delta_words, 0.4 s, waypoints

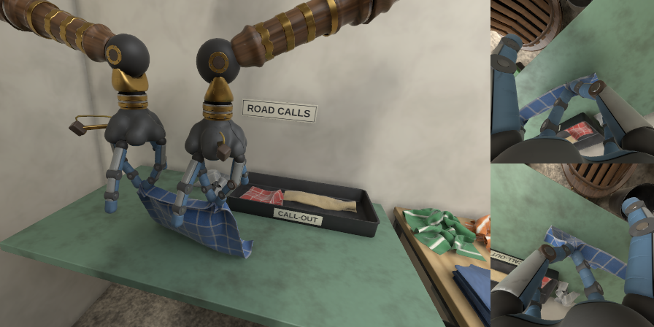R -50 276 490, 0 100 0, -83 0 55, 0, tips 0 -9 180, 116 0 177, 1 10 181, -116 0 177. L -238 273 540, 0 100 0, -99 0 14, 0, tips 0 9 179, 116 0 177, 0 -11 179, -116 0 177. Base. Camera 485, 2 36 93, 100 -6 0

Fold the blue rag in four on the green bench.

R up 56 near 1 cw 7 open 1t500513493i500500500m500481489r500500500 L up 56 ccw 5 close 1t500488493i500500500m500517490r500500500 B500500500
